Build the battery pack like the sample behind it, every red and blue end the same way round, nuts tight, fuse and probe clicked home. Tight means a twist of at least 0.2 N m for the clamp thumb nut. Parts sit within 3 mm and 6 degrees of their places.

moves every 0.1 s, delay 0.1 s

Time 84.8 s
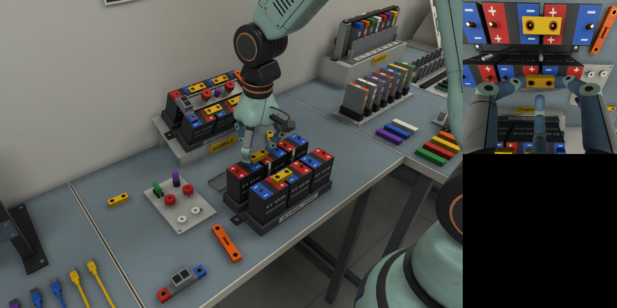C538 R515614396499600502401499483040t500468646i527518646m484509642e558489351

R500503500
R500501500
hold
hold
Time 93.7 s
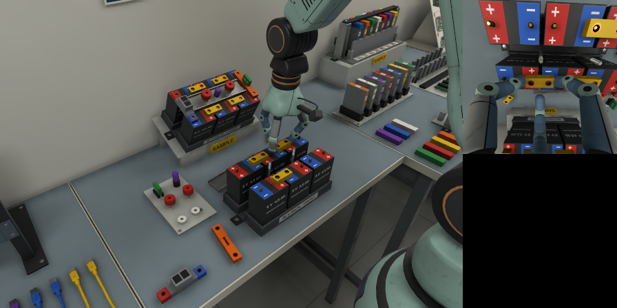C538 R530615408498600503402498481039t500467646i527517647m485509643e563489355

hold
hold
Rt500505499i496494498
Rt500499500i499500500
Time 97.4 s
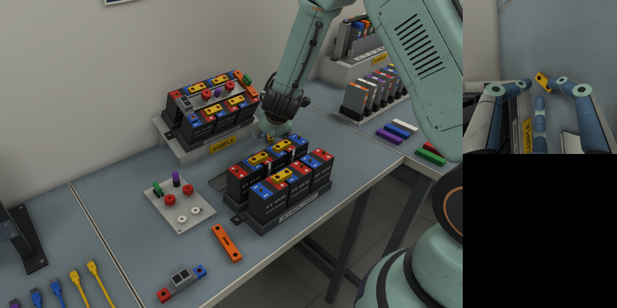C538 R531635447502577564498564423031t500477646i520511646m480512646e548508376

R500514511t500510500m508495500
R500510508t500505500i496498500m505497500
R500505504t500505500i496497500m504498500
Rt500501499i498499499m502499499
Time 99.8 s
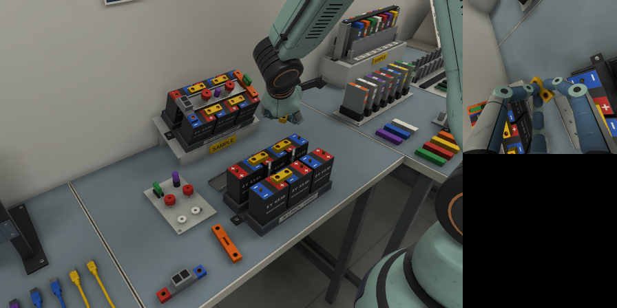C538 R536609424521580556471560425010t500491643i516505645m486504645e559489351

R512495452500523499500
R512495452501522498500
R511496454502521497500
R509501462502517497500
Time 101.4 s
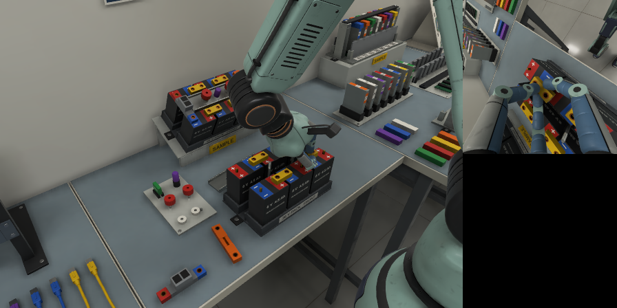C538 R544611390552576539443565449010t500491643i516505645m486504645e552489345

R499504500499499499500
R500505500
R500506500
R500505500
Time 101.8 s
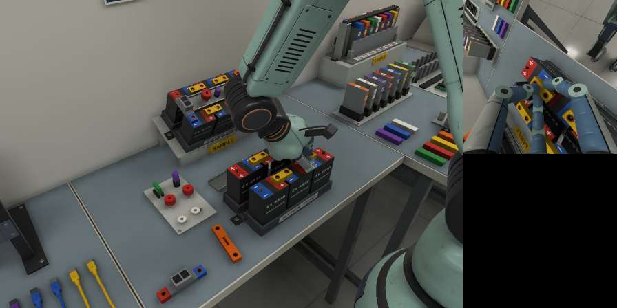C538 R543613390553576539446565447010t500491643i516505645m486504645e550490346

R500505500
R500505500
R500505500
R500503500
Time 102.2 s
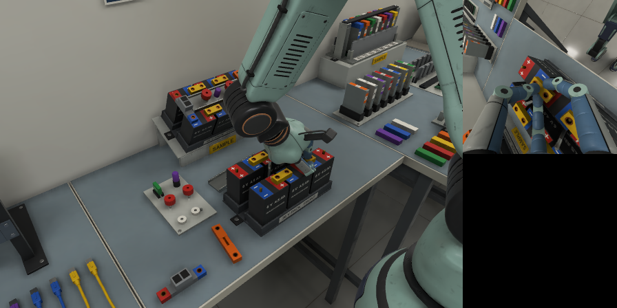C538 R543615390553576539446565447010t500491643i516505645m487504645e548491347

Rm509499496
R500500500m509500496
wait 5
Ri494499498m505500498
Ri499500500m501500500
Rt500498500i502501500m498501500
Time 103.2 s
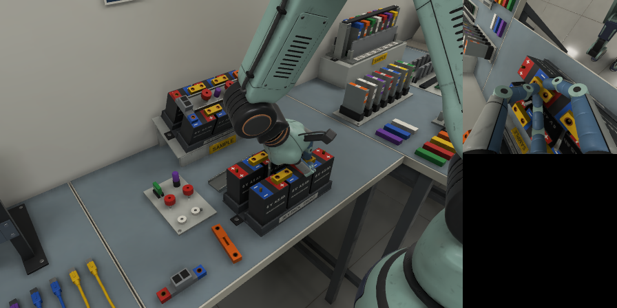C538 R543615390553576539445565447010t500491643i516505645m486503645e548492347

Rt500496500i503502500m497502500
Rt500495501i504503500m496503500
Rt500496500
Rt500498500
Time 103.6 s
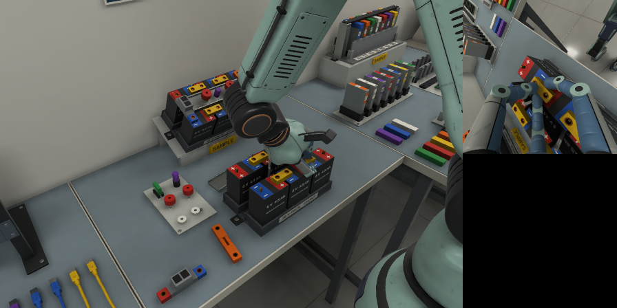C538 R543615390553576539445565447016t500488643i519506645m484504645e548492347

Rm497503501
R500496500i502502500
R500486500m497503501
R496478496498498500500t500491502i504504501m494506501
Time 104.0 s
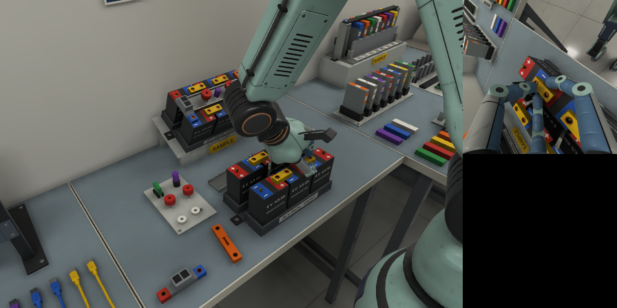C538 R543614390553576539445565447022t500486643i521508645m481506645e548491347

R488475488495495501500t500489503i503505501m495506501
R479480479491493501500t500489503m496505501
R472492473488490502500i501503501m498503501
R467503469486488503500t500497501
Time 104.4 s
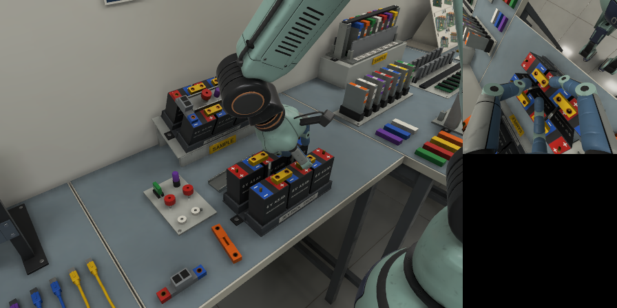C538 R536605383548580536449559437037t500475646i524512646m477512646e555487341

R464506466486487504500
R463507465486486504500t500499500m500501500
R464507465486486505500
R464507465486485506500
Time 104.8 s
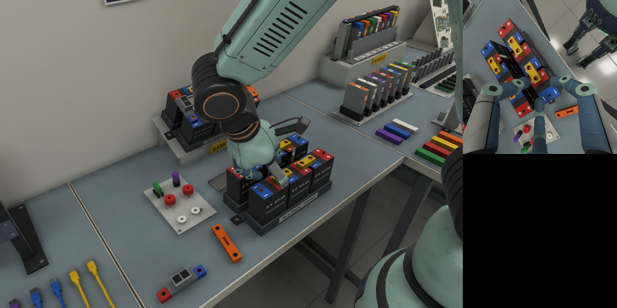C538 R520608369536589527461541418039t500473647i524514647m476513647e554487338

R464507465487485506500
R463508465487485506500
R464508465488485506500
R464508465489484507500
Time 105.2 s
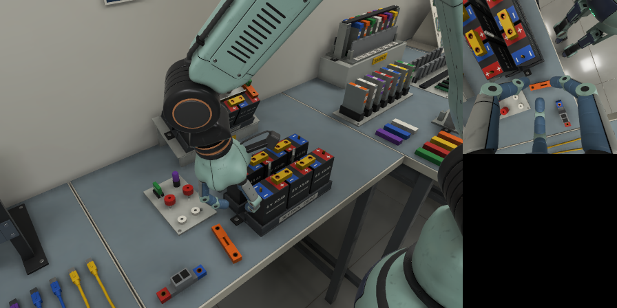C538 R503611354523596517478522405040t500472646i524514647m476514647e549488336

R463508465489483508500
R465508466489484508500
R465510466490484509500
R469517470492486508500
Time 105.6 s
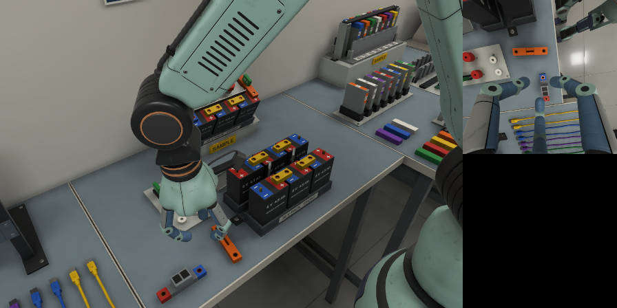C538 R487614340509599507500507400040t500472646i524514647m476514647e544490333

R477528478494490506500
R485532487496494504500
R493528494
R498518498
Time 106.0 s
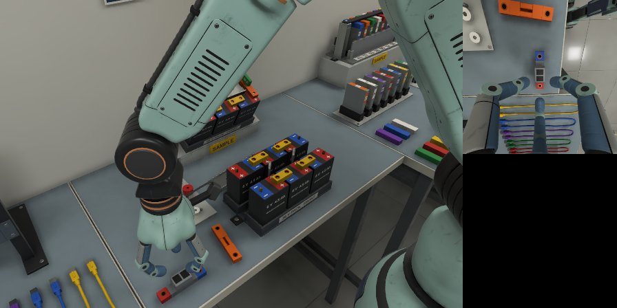C538 R478625332501600500513500401040t500472646i524514647m476514647e535496332

hold
R500502500
hold
hold
R501506500
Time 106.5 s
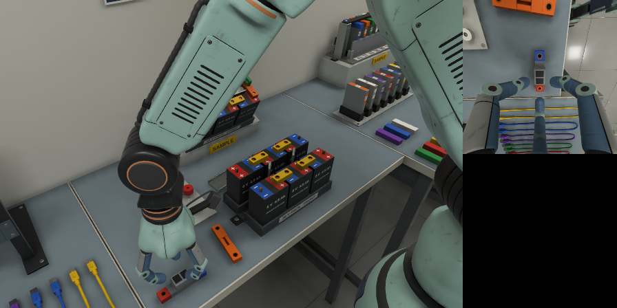C538 R478629331501600500513500401040t500472646i524514647m476514647e531498332

R501513500
R500517500
R500518501t500505500i495498500m504498500
R500515501
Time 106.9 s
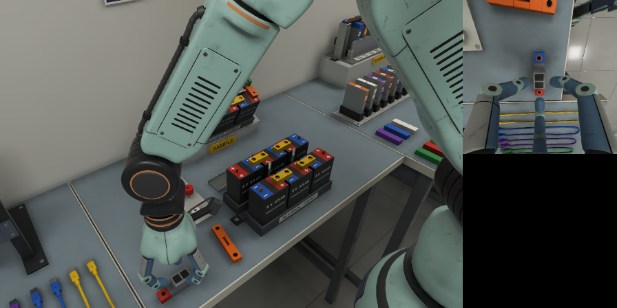C538 R478633331501600500513500401040t500472646i524514647m476514647e529500332

R500511500t500505500i495498500m504498500
R500506500t500505500i496497500m504497500
Rt500505500i496497500m504497500
Rt500499500i500499500m504497500
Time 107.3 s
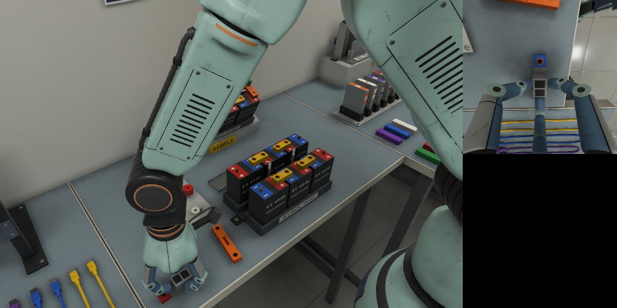C538 R478638331501600500513500401029t500478647i519511647m480511647e525503333

Rm505498500
Rm505498500
Rm505498500
Rt500504499i495497498m504498498
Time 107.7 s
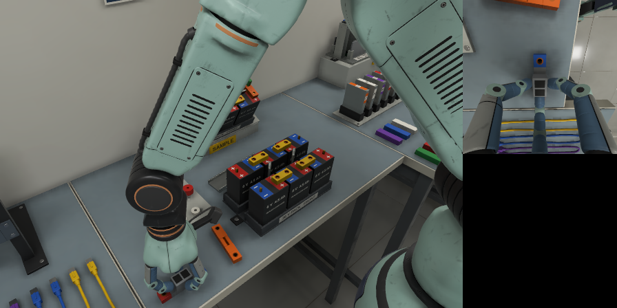C538 R478638331501600500513500401026t500477647i520511647m485508647e525503333

Rt500508498i490495496m507496496
R500499500t500508497i490495495m507496495
R501490501500501500500t500508497i489494495m509495495
R503481504500504500500t500509496i488492494m510494494
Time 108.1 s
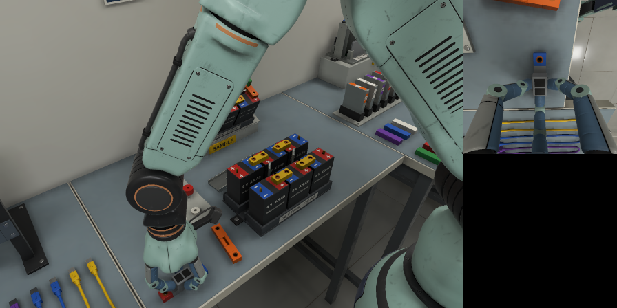C538 R478638331501600500513500401021t500479646i518511646m488507646e525503333

R509478514500512500500t500510496i487491494m511494494
R516478524500522500500i487491493m511494493
R521477533500530500500t500511495i486491493m512494493
R524474538500536500500t500512494i484489491m514493492
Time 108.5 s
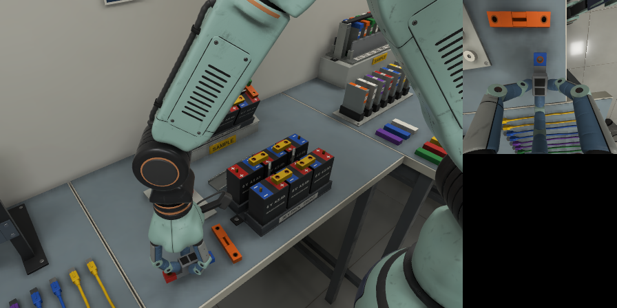C538 R482629337501600500495500400020t500480646i517510646m488506645e533497335

R526473540500537500500t500514493i482488490m515492491
R527473541500538499500
R526473540500538499500
R525473541500538499500
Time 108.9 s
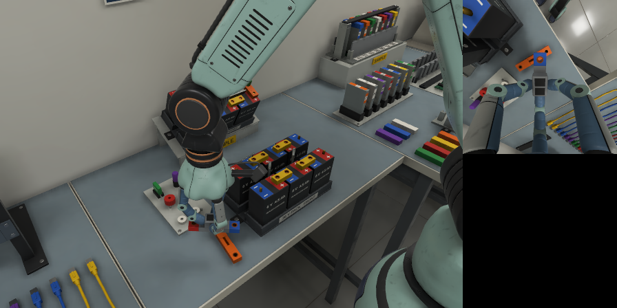C538 R493618353500600499444499417019t500480646i517510646m489506645e548489339

R526473540501537499500
R526474540501537499500
R522481534501532499500
R517490528500525499500
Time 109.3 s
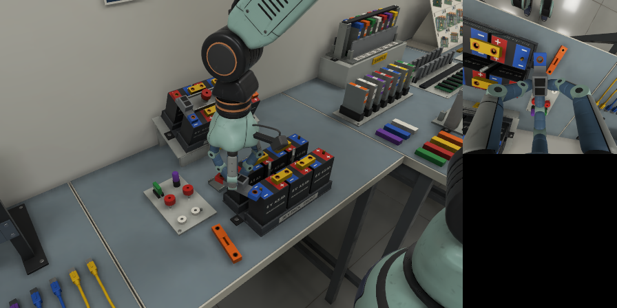C538 R505606370500600499408500460019t500480646i517510646m488506645e561485340

R510503517500516499500
R504513507501507500500
R501512502
hold
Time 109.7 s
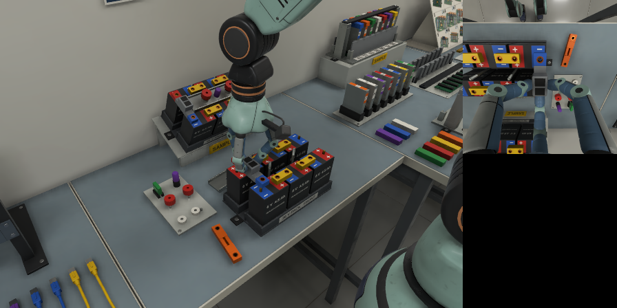C538 R510607378500600499401500485019t500480646i517510646m488506645e562485342

Rm515493492
hold
R499500500500500499500i483487489
R498500501498499498500
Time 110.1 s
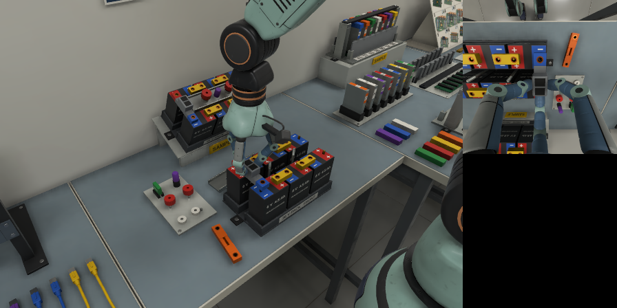C538 R510608378500600500401500485019t500480646i517510646m489507645e562485342

R497501502496499498500
R497503502
R499504501499500499500
R500505500
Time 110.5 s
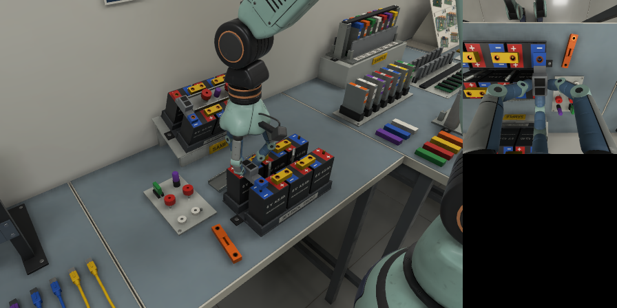C538 R509609378502600496401502484019t500480646i517510646m489507645e559486344

R500505500
R500505500
R500505500
R500505500
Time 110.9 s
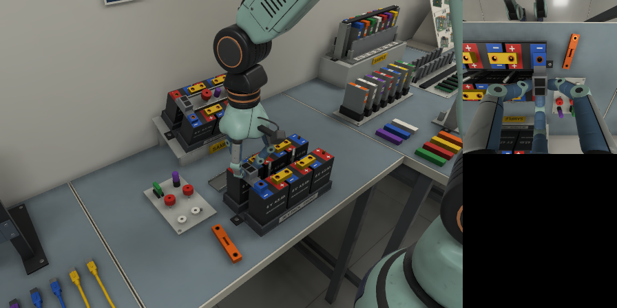C538 R509611378503600496401502484019t500480646i517510646m489507645e558487345

R500505500
hold
hold
Rm514494492
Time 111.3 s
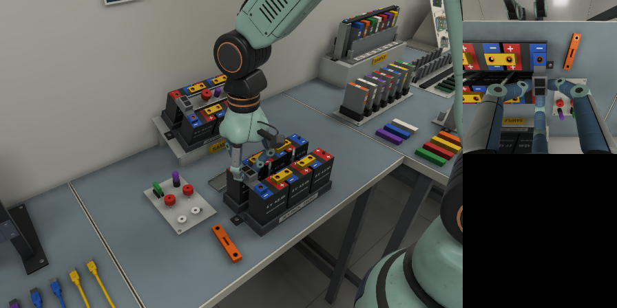C538 R509613378503600496401502484019t500480646i517510646m489507645e557487346

hold
Rt500511495i487490492m511495494
Rt500504499i495496498m504498499
Rt500499500i501500500m499500500
Rt500497500i502501500m497501500
Rt500495500i504502500m496502500
hold
Rt500498500
Rm494504500
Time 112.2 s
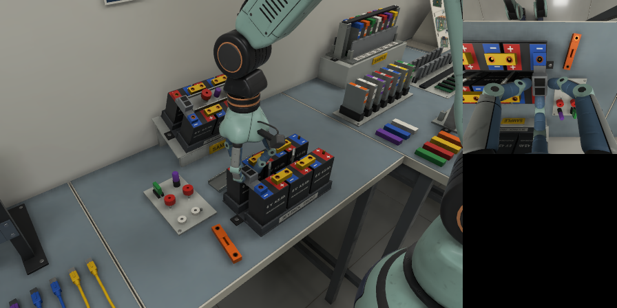C538 R509613378503600496401502484028t500475646i521512646m485509646e557487346

hold
R500495500
R500489500
R500486499m498501501
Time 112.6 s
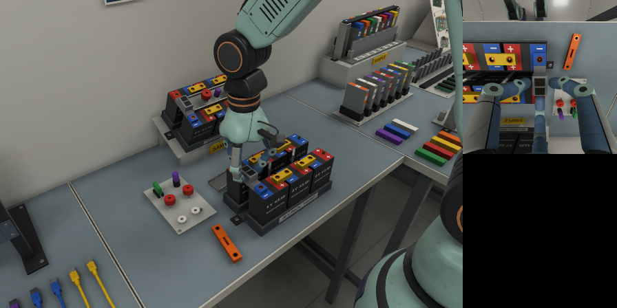C538 R509612378503600496401502484033t500475646i522513647m480512646e557487345

R500486499t500494500i506503500m493504501
R499485498500502500500t500482501i516509500m483509501
R497485496500503501500t500471500i525515500m474515500
R496489493500505501500t500464500i531518500m469518500
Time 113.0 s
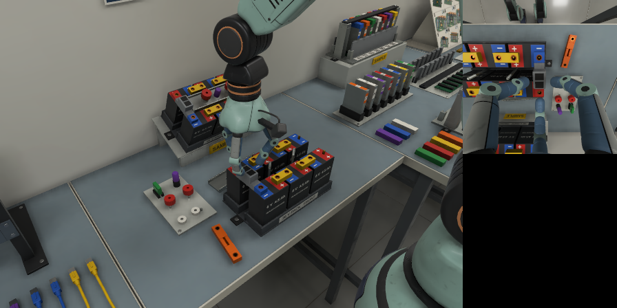C538 R509606378503600496401502485047t500468647i527516647m473516647e561485343

R495494490500507501500t500473500i525514500m475514500
R492499487500509501500m485509499
R491502484500511501500
R489505481499514502500
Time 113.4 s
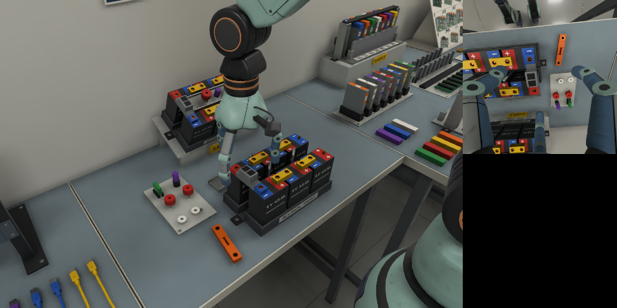C538 R507603374501600496400501495119t500432647i558533647m442533647e563484340

R488506478499516502500
R487508476499516502500
R486508476499516502500
R487508478498516502500
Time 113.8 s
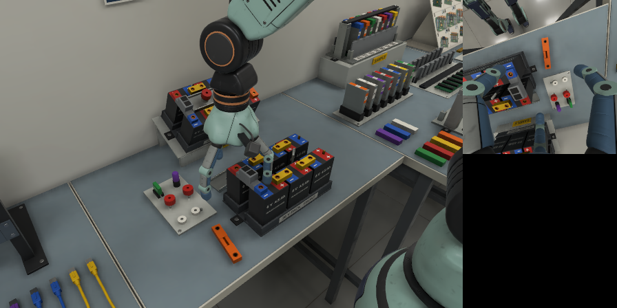C538 R501605365498600496402499518122t500431647i560534647m440535647e561485339

R488508479498515502500
R490510481499514502500
R491512482499512502500
R493515487499509502500
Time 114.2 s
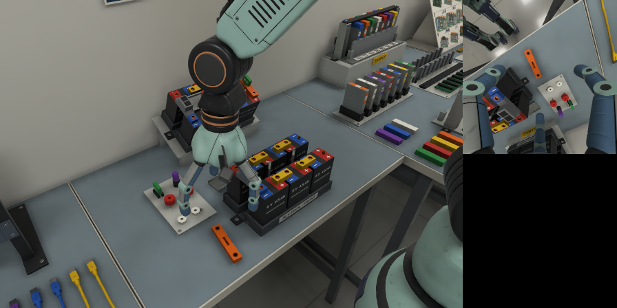C538 R496609356494600495408497540122t500431647i560534647m440535647e558485338

R495519492499506501500
R496522495499504501500
R497523496499503501500
R499524498
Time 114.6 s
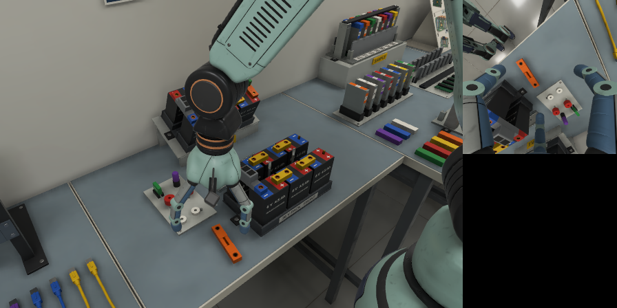C538 R493617352492600495413496549122t500431647i560534647m440535647e552488339

R500523500
R500519501
R500516500
R500513500
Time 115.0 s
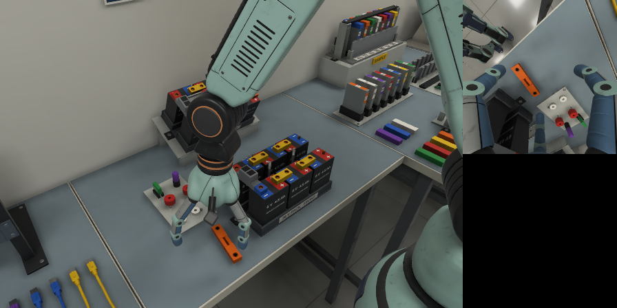C538 R493626352492600495414496550122t500431647i560534647m440535647e545492342

R500510500
R500506500
hold
hold
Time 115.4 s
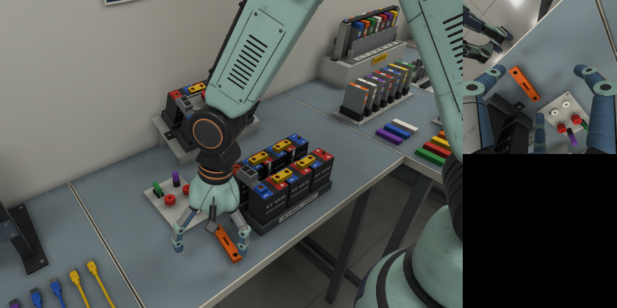C538 R493631352492600495414496550122t500431647i560534647m440535647e541494343

hold
R500506500
R500513499
R500517499
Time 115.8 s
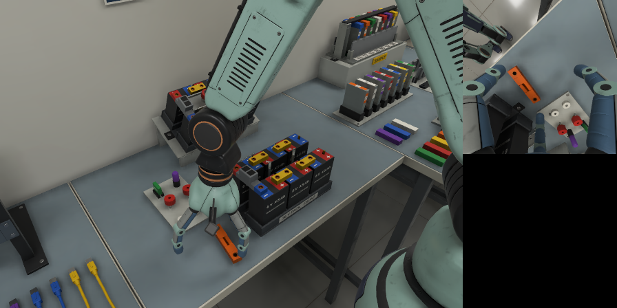C538 R493633351492599495414495550122t500431647i560534647m440535647e541494343

R500518500t500507499i496498499m505497500
R500516500t500513499i491495499m511494500
R500512500i490495500m511494500
R500506500t500502500i490494500m500499500
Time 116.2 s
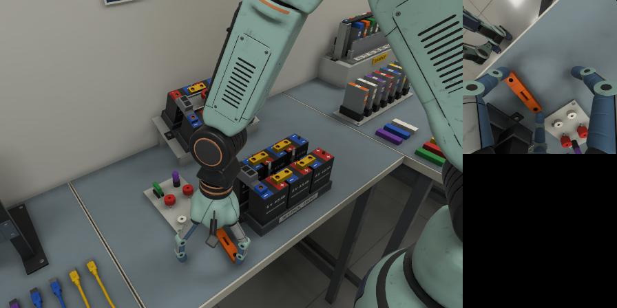C538 R493639351492600495414496550109t500438646i554531646m445533646e535498345

Rt500498501i498499501m504495501
Rt500503502i496497501m509492502
Rt500506501i495497500m512491501
Rt500513500i490494499m514490500
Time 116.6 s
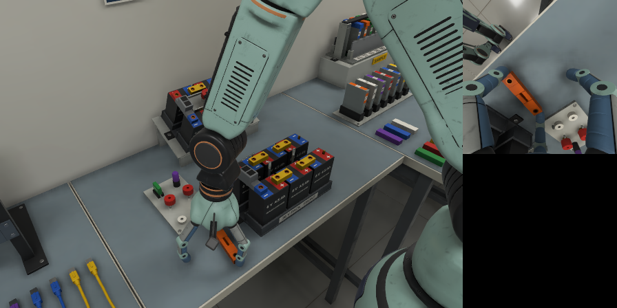C538 R493640351492600495414496550105t500436647i548527647m447532647e534499345

Rt500514500i491495499m513489500
R500499500m512487500
R500490500m511484500
R500478500i498499500m510484500
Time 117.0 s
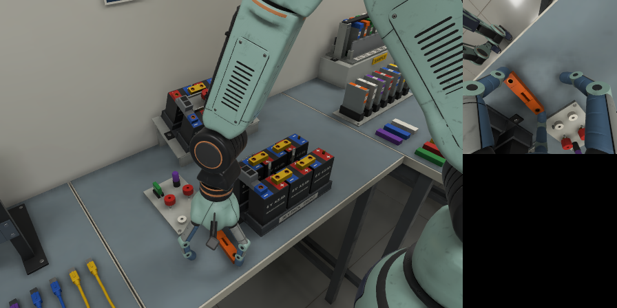C538 R493640351492600495414496550096t500438647i538522646m450534646e534499345

R501464501501502500500
R503454503500504499500
R506448506500508499500m510483500
R509448509499512499500
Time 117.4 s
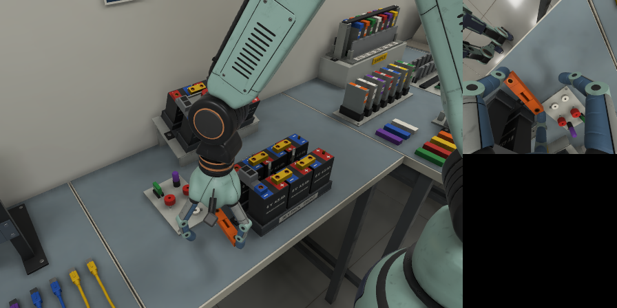C538 R493623352492600495416496554095t500438647i537521646m449533646e545491342

R514452514499519498500
R518458520499526497500
R522468524499532496500
R524481526499535496500
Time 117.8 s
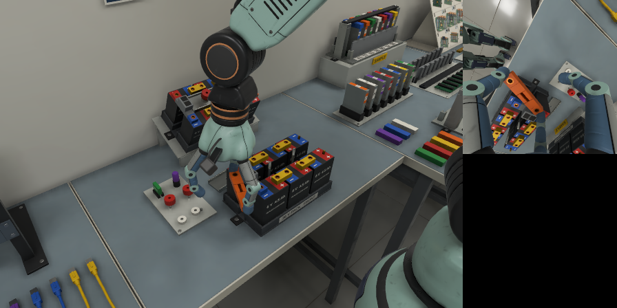C538 R500604359493600496437499578095t500437647i537521646m448533647e563484337

R525492527500536496500
R525499526500536497500
R525502526501536497500t501512500m510483499
R525504526501536497500
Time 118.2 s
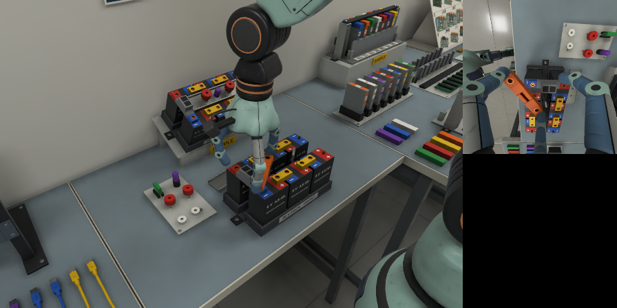C538 R512601370496600498486502599095t500437647i537521646m448533647e570482335

R525504526501536497500
R525504526501536497500
R525503526502535498500
R525504526502535498500
